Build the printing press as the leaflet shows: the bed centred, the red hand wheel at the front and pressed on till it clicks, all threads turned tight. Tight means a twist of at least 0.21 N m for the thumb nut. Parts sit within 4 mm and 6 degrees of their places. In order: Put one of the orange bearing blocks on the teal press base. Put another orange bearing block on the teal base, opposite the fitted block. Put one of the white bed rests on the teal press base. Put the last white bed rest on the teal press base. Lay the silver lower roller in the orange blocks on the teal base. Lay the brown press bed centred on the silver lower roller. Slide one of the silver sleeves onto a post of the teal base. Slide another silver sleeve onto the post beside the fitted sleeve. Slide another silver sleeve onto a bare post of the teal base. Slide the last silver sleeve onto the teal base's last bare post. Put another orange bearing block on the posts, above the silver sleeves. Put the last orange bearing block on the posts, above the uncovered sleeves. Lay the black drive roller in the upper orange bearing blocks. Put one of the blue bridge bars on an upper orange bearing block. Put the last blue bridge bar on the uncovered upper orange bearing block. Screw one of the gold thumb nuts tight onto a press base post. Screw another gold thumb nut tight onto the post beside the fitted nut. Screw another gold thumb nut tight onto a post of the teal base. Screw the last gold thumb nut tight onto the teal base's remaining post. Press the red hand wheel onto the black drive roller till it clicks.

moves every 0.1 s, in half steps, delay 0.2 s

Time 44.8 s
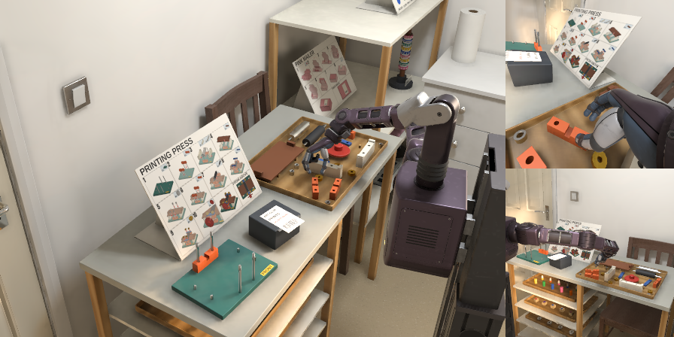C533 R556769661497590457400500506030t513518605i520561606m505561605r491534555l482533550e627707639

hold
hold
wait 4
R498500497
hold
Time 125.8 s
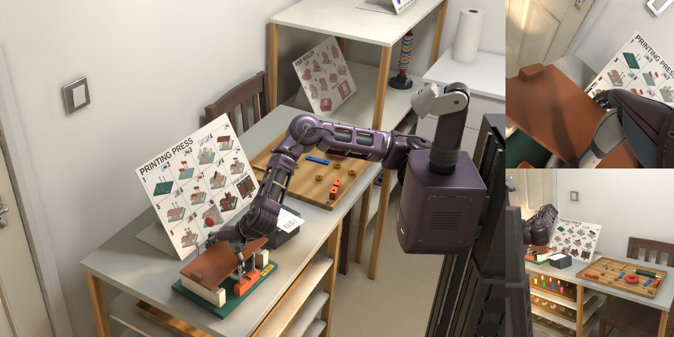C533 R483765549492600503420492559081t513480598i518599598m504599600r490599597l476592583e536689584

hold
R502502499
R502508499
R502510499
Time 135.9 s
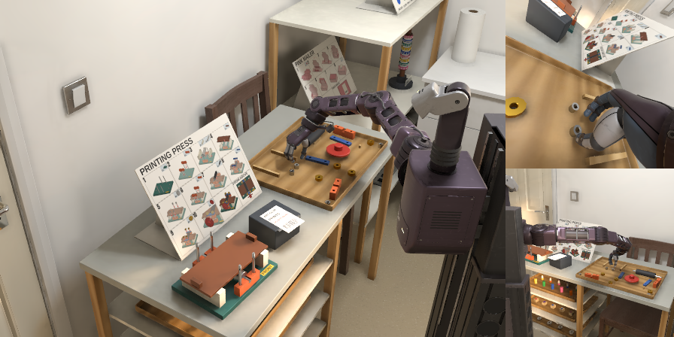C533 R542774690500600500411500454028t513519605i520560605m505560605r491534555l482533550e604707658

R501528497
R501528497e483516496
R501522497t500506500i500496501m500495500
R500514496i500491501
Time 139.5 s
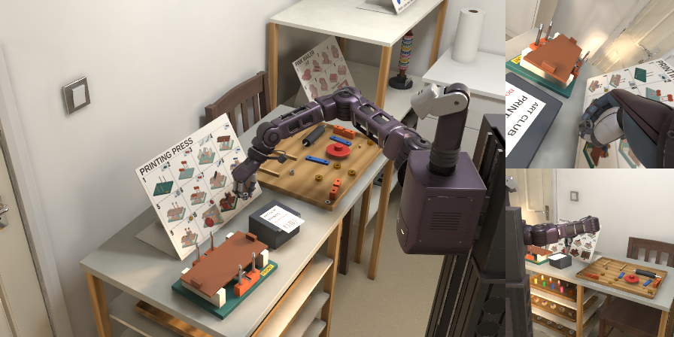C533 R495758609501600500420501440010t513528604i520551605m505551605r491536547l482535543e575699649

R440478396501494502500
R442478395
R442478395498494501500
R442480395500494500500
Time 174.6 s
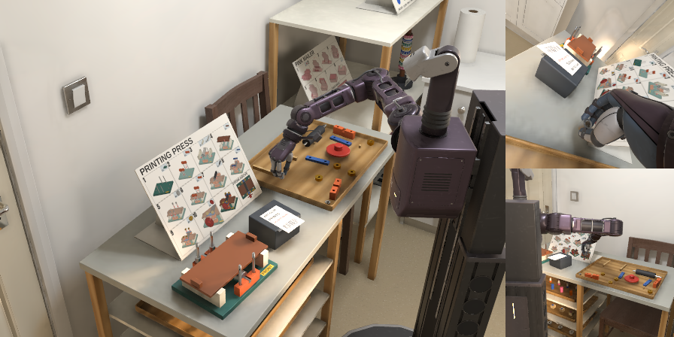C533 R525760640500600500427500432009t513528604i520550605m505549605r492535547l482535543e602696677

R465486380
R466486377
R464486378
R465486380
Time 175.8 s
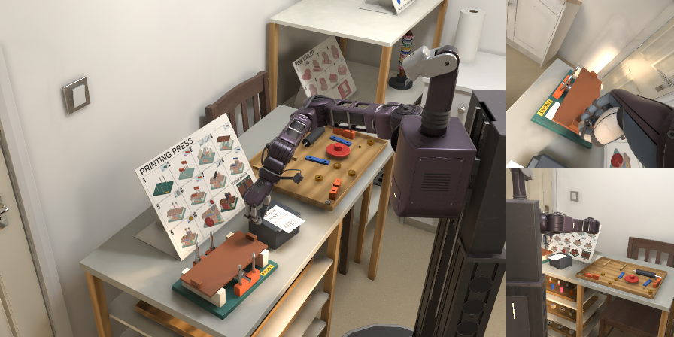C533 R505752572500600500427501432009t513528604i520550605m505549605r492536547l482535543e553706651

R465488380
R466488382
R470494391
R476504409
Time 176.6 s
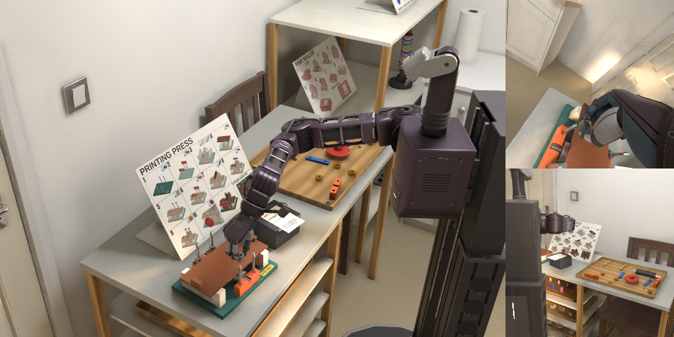C533 R494751533500600501427501432009t513528604i520550605m505549605r492536547l482535543e535707613

R502502499
hold
hold
hold
hold
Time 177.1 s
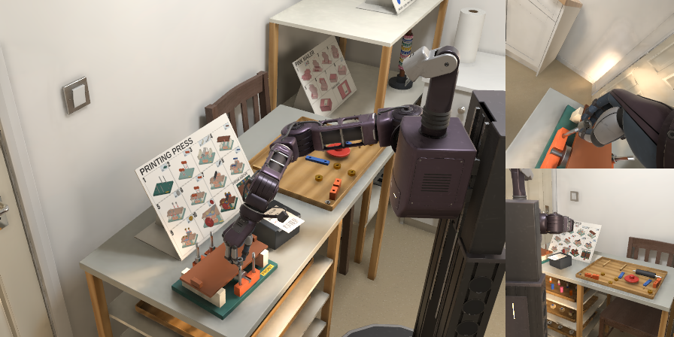C533 R494753532500600500427500432009t512527604i520550605m505549605r492536547l482535543e535709611

hold
R504500500
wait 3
R502500499501500502500
R502500499500500504500
R502502499501500506500
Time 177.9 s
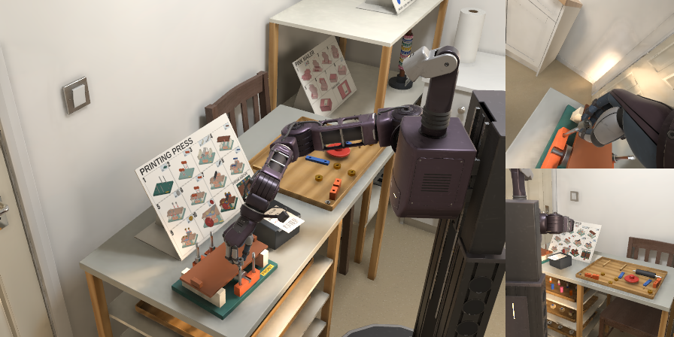C533 R494753532500600500427500432009t512527604i520550605m505549605r492536547l482535543e535709611

hold
R503504498
R503508498501500502500
R502514499
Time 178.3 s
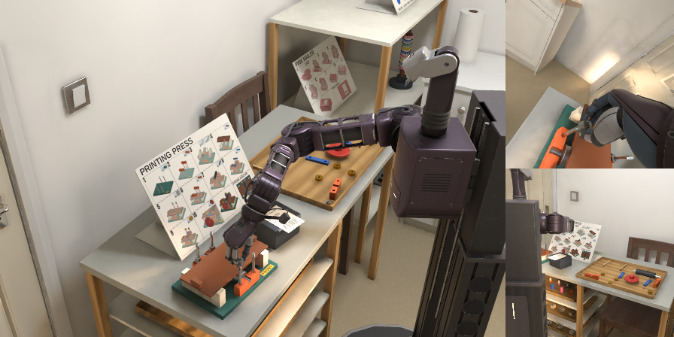C533 R494753532497600501427499432009t512527604i520550605m505549605r492536547l482535543e535709612

R502516499
R502520499
R502518499
R502518499
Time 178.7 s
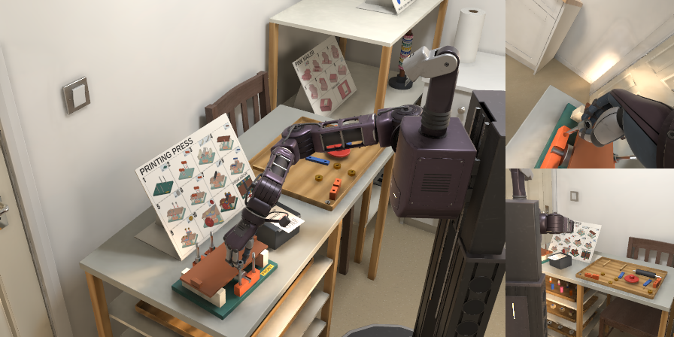C533 R494756532497600501427498432009t512527604i520550605m505549605r492536547l482535543e536711612

R502514499
hold
hold
hold
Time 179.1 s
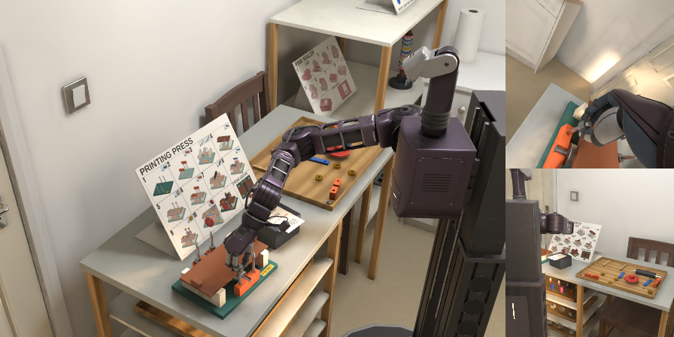C533 R494759532497600501427498432009t512527604i520550605m505549605r492536547l482535543e536713611

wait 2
R502514499e499498498
R502528499e501508494
R501546497503500501500
R502552496504500500500
R502546499t501512496m500494497
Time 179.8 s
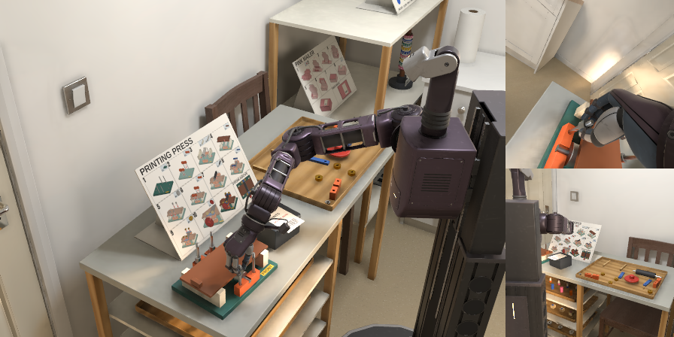C533 R494762532497600501427498432009t512527604i520550605m505549605r492536547l482535543e536713611

R502530499503500501500t501509497i499495499m500496498
R502516499t500503499i500498499m500498499
Rt500499500i500501500m500501500
R502502499t500497500i500503500m500503500
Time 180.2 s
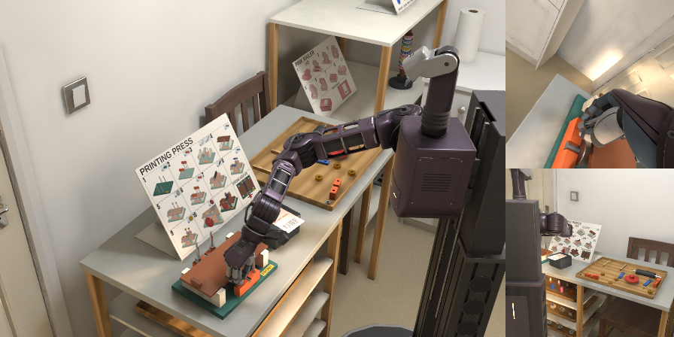C533 R494771532497600503427500432009t512527604i520550605m505549605r492536547l482535543e538717609

Rt500495500i500505500m500505500
Rt500491500i500510500m500511500r500500503l500499503
Rt500494500i500507500m500509500r500499503
Rm500505500r500498506l501498505
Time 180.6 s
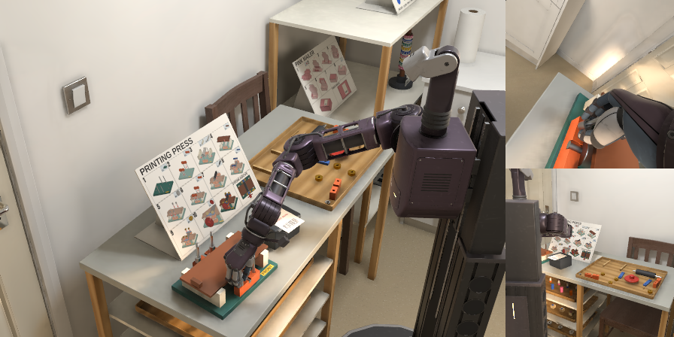C533 R494772532497600504427500432015t512524604i520553605m505552605r492536547l482535543e538718609

Rr500500504l500500503
R502490499t501500500r500500503
R502474499r500500502l500500501
R502446499l500500501
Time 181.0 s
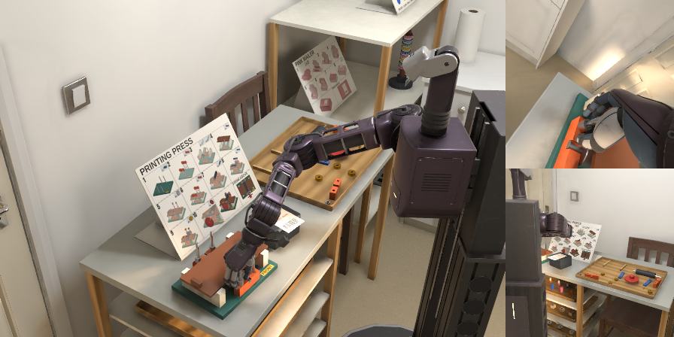C533 R494772532497600504427500432028t512518604i521559605m505560605r492534553l482534548e538718609

R502416499i499500500r500500502
R509400511500496500500r500500501l500500501e487440529
R524402535500490500500r500500501l501499502
R543422561499482498500i500501500m500501500
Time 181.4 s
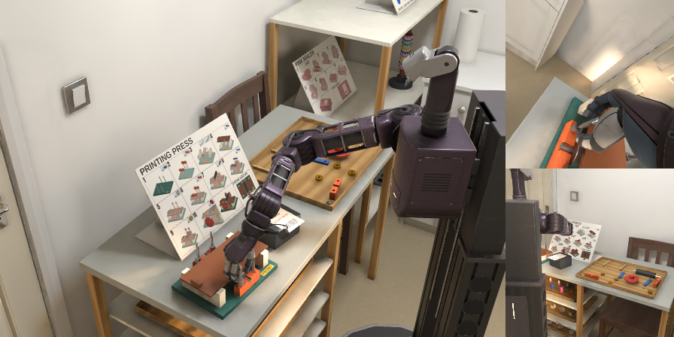C533 R494763532496600504427500432028t513518604i520560605m505560605r492534554l482534548e536714610

R557452584499476498500
R565484596499472498500
R568504601499472498500
R569516599499472498500
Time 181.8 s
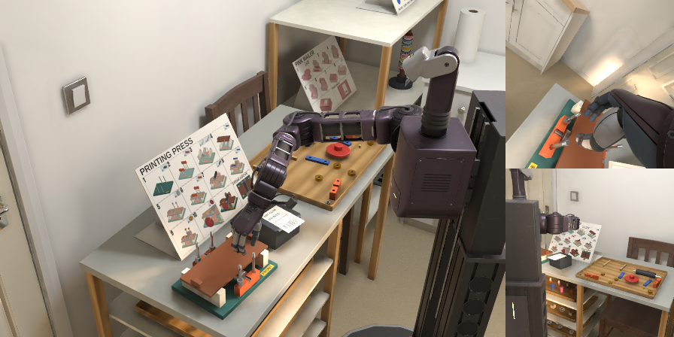C533 R500748542496600503434499425029t513518604i520560605m505560605r492534555l482533550e537705623

R570522600501472497500
R569526599501472497500
R567526600501472497500e580490591
R567526600499472498500
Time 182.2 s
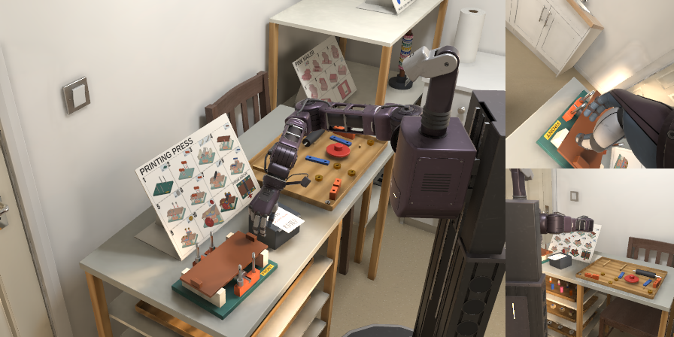C533 R512749562496600501449499414029t513518604i520560605m505560605r492534555l482533550e548705645

R567524600499472498500
R567526600501472497500
R567526600501470497500
R566524598501470497500
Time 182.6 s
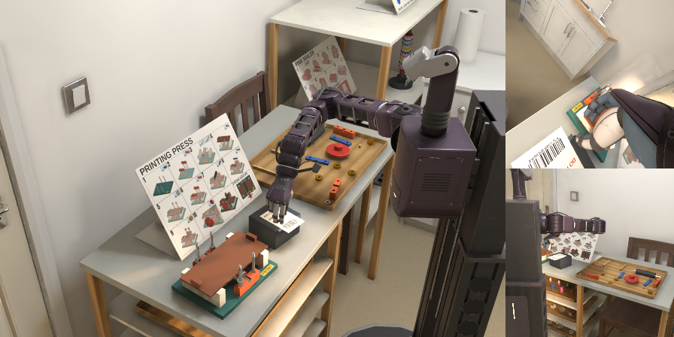C533 R525754581497600500465499406029t513518604i520560605m505560605r492534555l482533550e564704661

R564524599502472499500
R565524601502472499500
R565524601501472497500
R564524599501472497500
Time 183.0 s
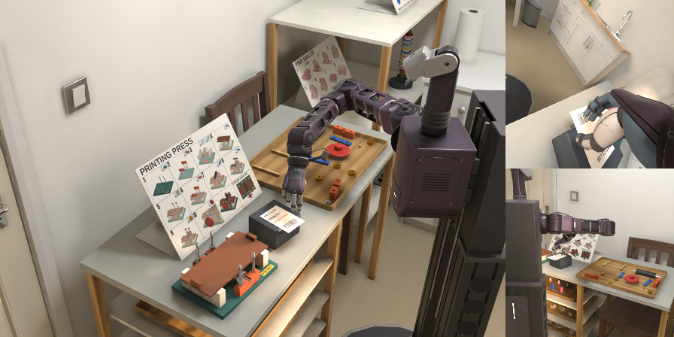C533 R537759600498600500484500401029t513518604i520561605m505560605r492534555l482533550e582701672

R566524598501472497500
R565526596502472499500
R562528596502472499500
R556530585502476499500
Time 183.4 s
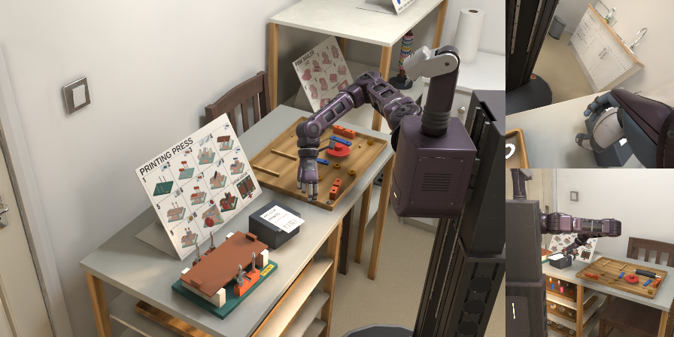C533 R551764622499600499504499400029t513518604i520561605m505560605r492534555l482533550e602696677

R546534570502480499500
R532532548502486499500
R516528525502490499500
R506520510
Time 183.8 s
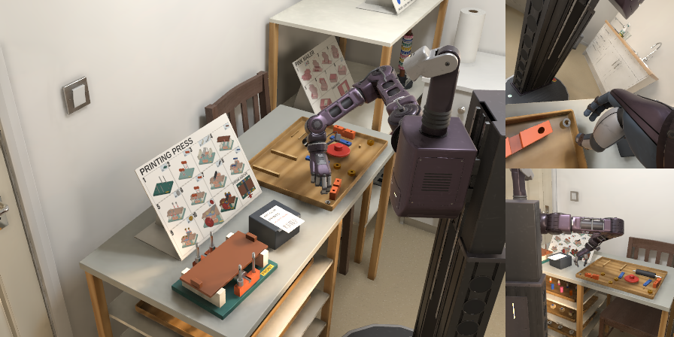C533 R560769637499600499518499402029t513518604i520561605m505560605r492534555l482533550e608694678

hold
hold
hold
hold
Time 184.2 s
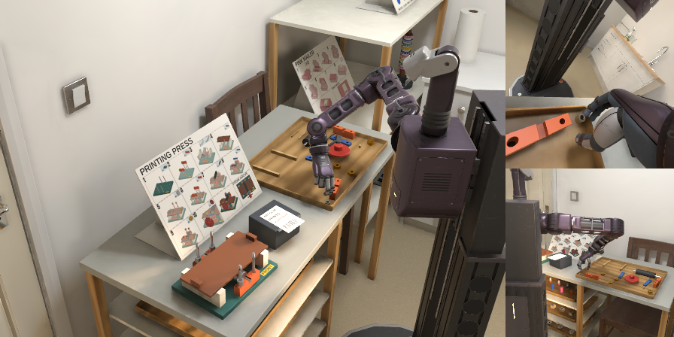C533 R562773641500600500522500402029t513518604i520561605m505560605r492534555l482533550e608694678

hold
hold
hold
R498500497
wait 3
R501498494497496499500t500494500i500506500m500506500
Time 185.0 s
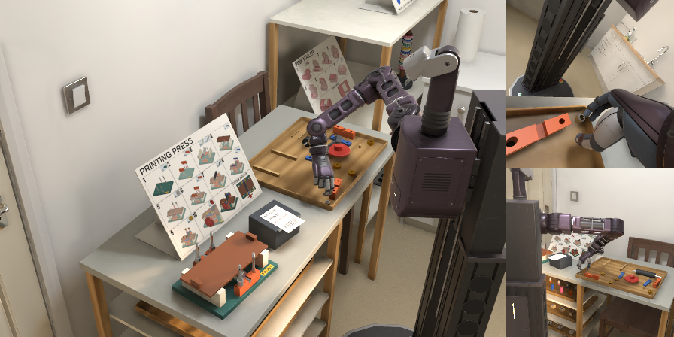C533 R562773640500600500522500402029t513518604i520561605m505560605r492534555l482533550e608695678

R504498491494492499500t500490500i500510500m500510500
R507496481489484497500t500490500
R510494475486476497500
R513494468484470493500
R515494467483468492500
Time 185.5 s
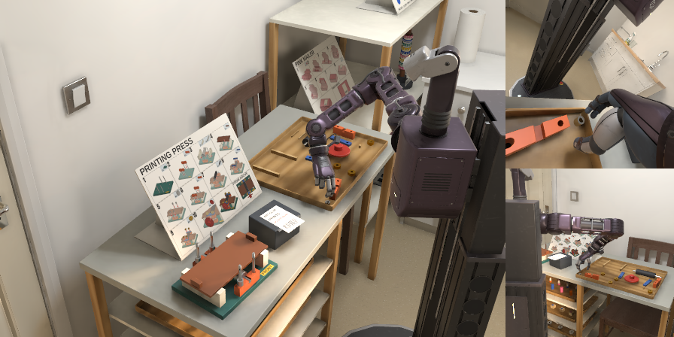C533 R563773639501600496527496404045t513511604i520569605m505569605r492534555l482533550e607695677

R515494467483470492500
R513494468483472492500
R511496472486476492500
R508496479489478493500
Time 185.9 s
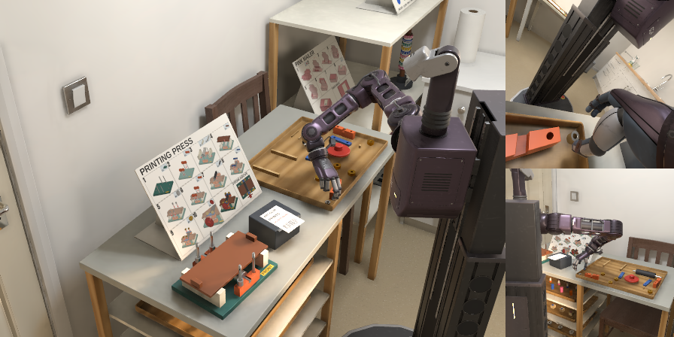C533 R566772632508599485547483413050t513508604i520570605m505570605r492534555l482533550e601699677

R505498485492486495500
R504500488495492496500
R503508493499496498500
R502518496e487500499
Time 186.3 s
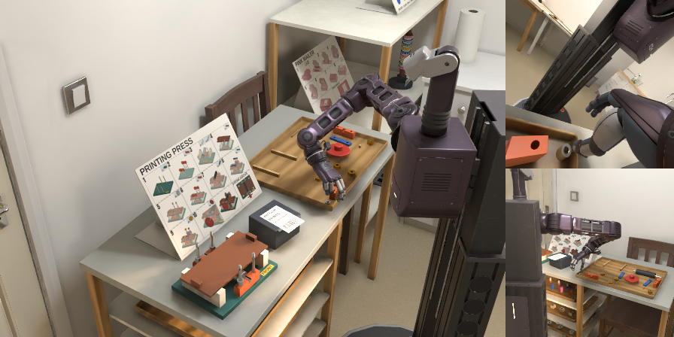C533 R568771629514597480556475421050t513508604i520570605m505570605r492534555l482533550e598701676

R499524498e486504497
R499524498
R502522499
R499516498
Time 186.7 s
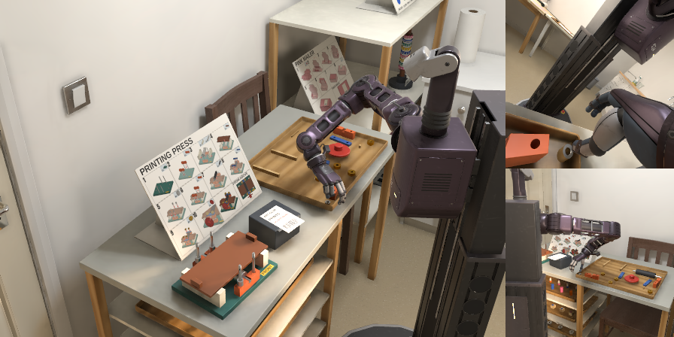C533 R568774628515597479558474422050t513508604i520570605m505570605r492534555l482533550e596702676

R499512498
hold
R498504504
R494502509
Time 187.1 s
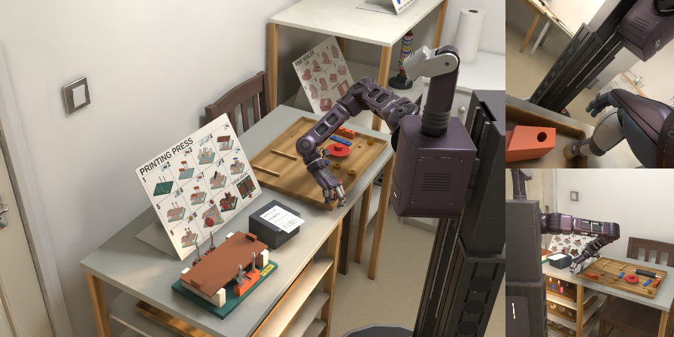C533 R568777628515597479558474422049t513508604i520570605m505570605r492534555l482533550e594703675

R488502515
R482502521t500497500
R483502522
R485502521
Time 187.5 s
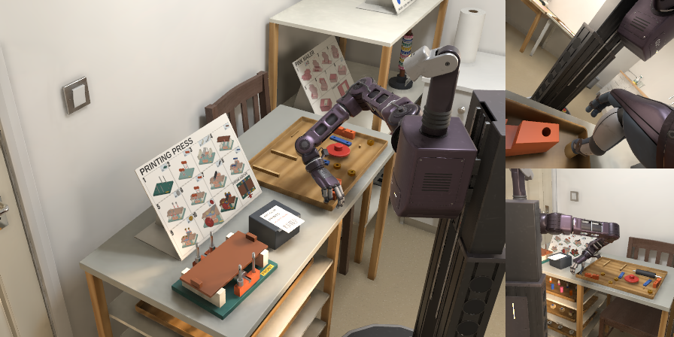C533 R567778629515597479558475422048t513510604i520570605m505570605r492534555l482533550e594703675

R490500514t500496500
R494500509
R497496502t499495501
R498488501
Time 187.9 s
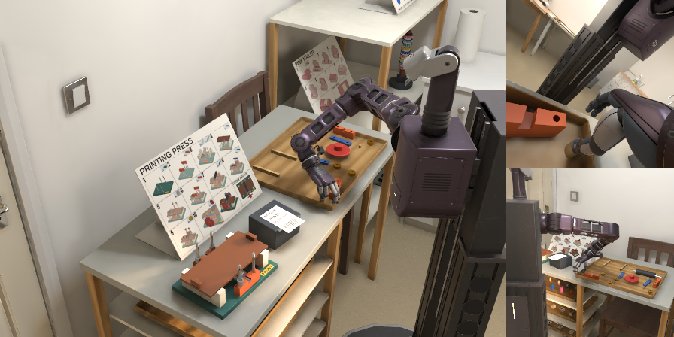C533 R564778634515597479557475422048t513509604i520570605m505570605r492534555l482533550e593704675

R499478498
R499470498t500504500i500494500m500494500
R498478501504500502500t501508500i500490500m500490500
R494488506509500506500t501508499i500495500m500495500
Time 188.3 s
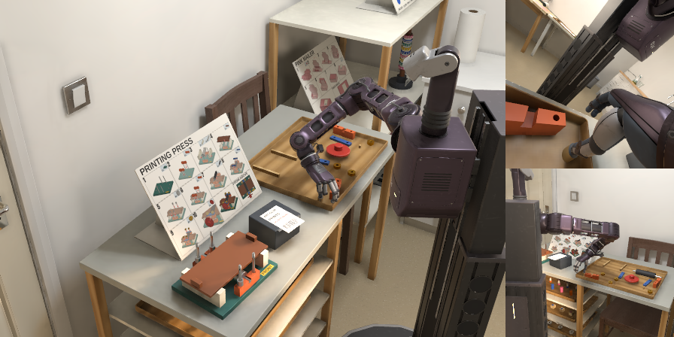C533 R564776634515597479558475422053t512505605i520570605m505570605r492534555l482533550e593703675

R490498511516500511500t500509499i500495500m500495500
R486500516522500517500t500501500
R486500516524500516500t500505499i500494499m500494498r500500499l500500498
R488500515521500515500t500501500i500499500m500499500r499500500l500500499
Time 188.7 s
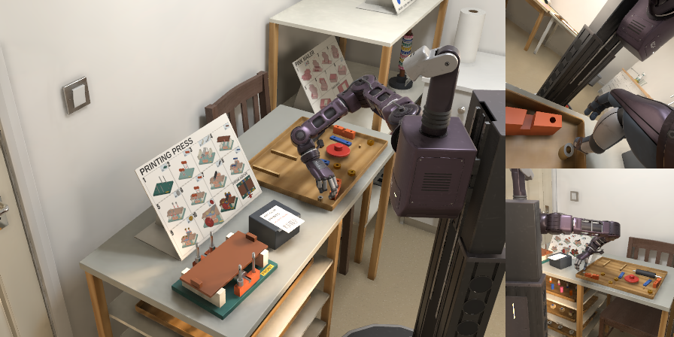C533 R562773635511598484558481421037t513514605i520563605m505563605r492534555l482533550e595701676

R490500511515500509500t500507499i500497499m500497499r500500499
R494500506510500508500t500502501i500501501m500501501r500500501l500500501
R497500502t500504500i500498500m500498500r500499500
R500500500t500499500i500502500m500502500r500500501
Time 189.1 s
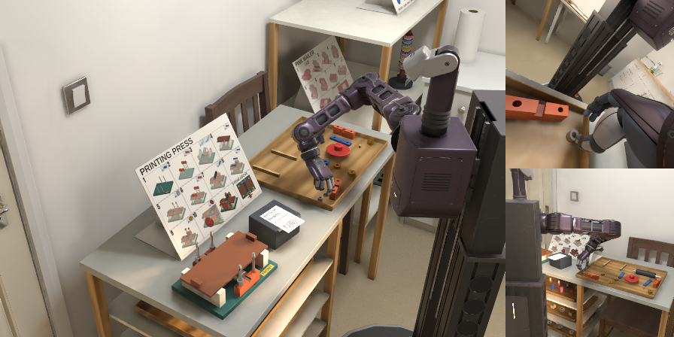C533 R560773639502600498559497420030t513517604i520559605m505559605r492534555l482533549e597699676

Ri500501500m500501500
hold
hold
hold
hold
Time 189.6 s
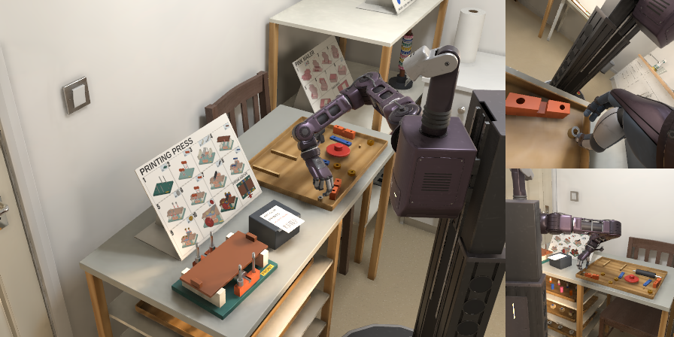C533 R559773640500600500559500420029t513518604i520560605m505560605r492534556l482533550e598699676

hold
R502500499
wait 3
R499502498502496499500
R500504500502492499500
R498508501500488500500
R497508502500486500500
R497508502500488500500
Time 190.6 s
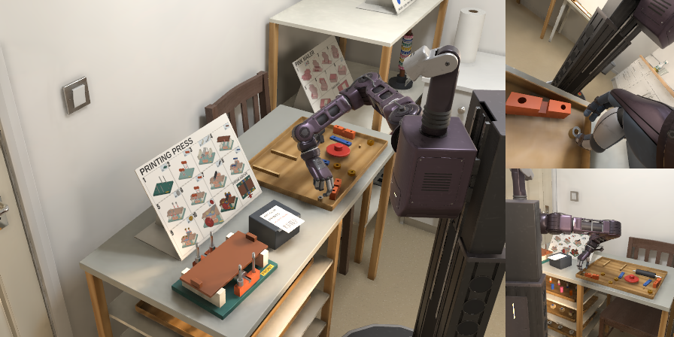C533 R559774640500600500562500422029t513518604i520560605m505560605r492534556l482533550e597700676

R498508501500492500500
R500516500
R501526497
R501530497
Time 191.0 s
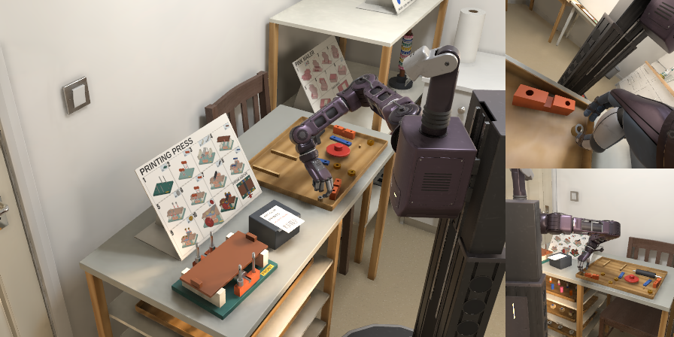C533 R559776640500600500567500426029t513518604i520560605m505560605r492534556l482533550e595701676

R501526497t500504500i500495500m500496500
R499516498
R499508498t500504500i500495500m500495500
R501504497t500504500i500495500m500495500
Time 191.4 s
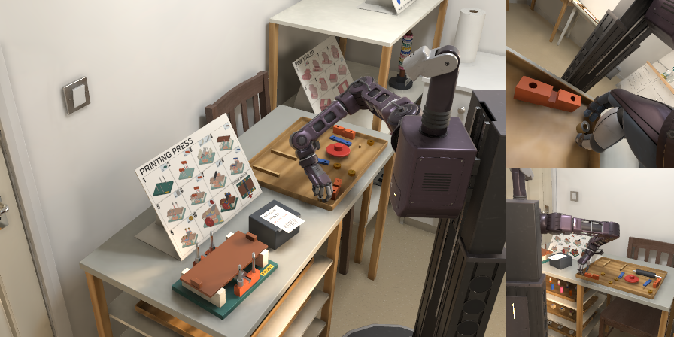C533 R559781640500600500567500426028t513519604i520559605m505559605r492534556l482533550e593703675

Ri500496500m500496500
Rt500503500m500497500
Rt500503500m500498500
Rt500501500i500499500m500499500
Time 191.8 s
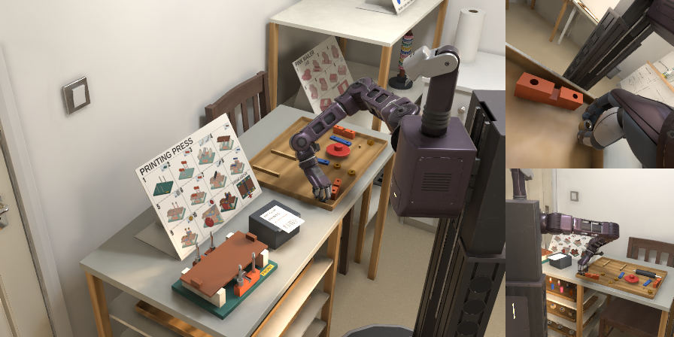C533 R559782640500600500567500426017t513524604i520553605m505553605r492534556l482533550e593703675

Rt500505499i500496499m500497499r500500499l500500499
Rt501510497i499494498m500495498r500500497l500500498
Rt501512496i499493497m500494497l501500498
Ri499494498m500495498l501500498
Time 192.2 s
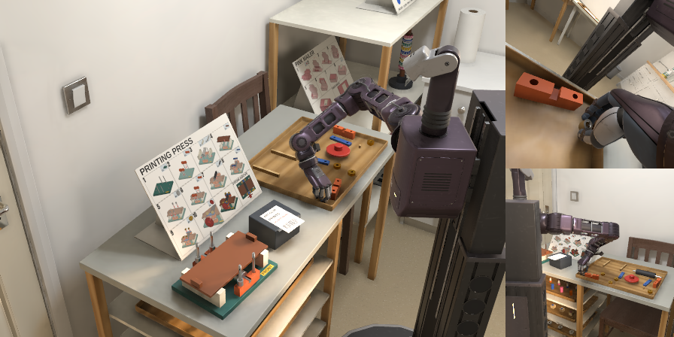C533 R559782640500600500567500426013t513525604i520551605m505552605r492534556l482533550e593703675

R500490500t501511497m500494498r500500498l501500498
R500476500r500500498
R497450492i499494498r500500498l500500498
R489424479502504499500r500500498l500500498
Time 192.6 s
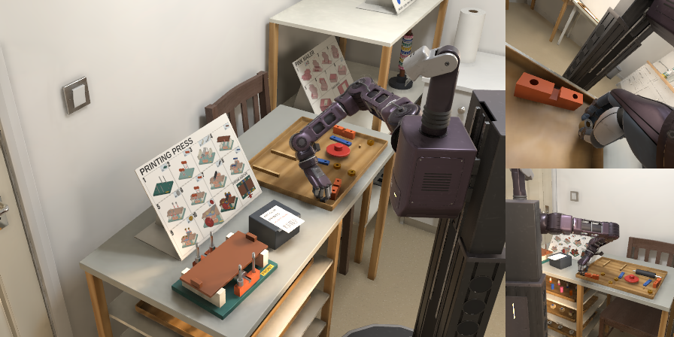C533 R559782640500600500567500426010t513528604i520550605m505550605r492534553l483533548e593703675

R476414458502510499500
R461424434500516500500r500500498l500500498
R450444416500522500500e460496492
R441462402500526500500e441502485
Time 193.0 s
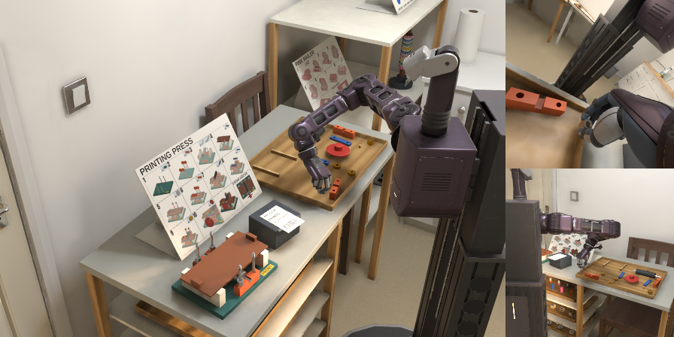C533 R557769637500600501565500424010t513528604i521549605m506550605r492534550l482533545e595700676

R441474398499526498500r500501498l500501499e433506480
R441482398497526499500
R441484398498526501500
R440482396500528500500
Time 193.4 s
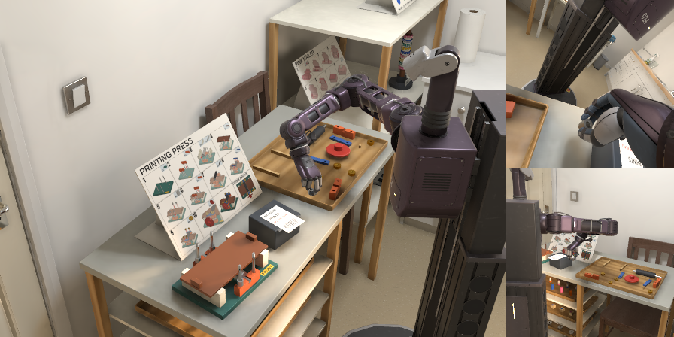C533 R547761620500600501553501415010t513528604i521549605m506550605r492534549l482533544e584700673

R440482396500528500500r499501499l500501500
R440482396498528501500
R440482396498526501500e425500448
R441482398498526501500
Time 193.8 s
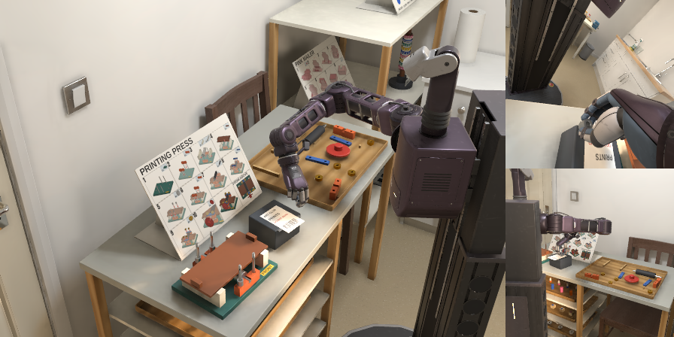C533 R536758600501600501537500407010t513528604i521549605m506550605r492535547l482534543e570703666

R438482397500526500500
R438482397500528500500
R441482398499528503500
R441482398499526503500
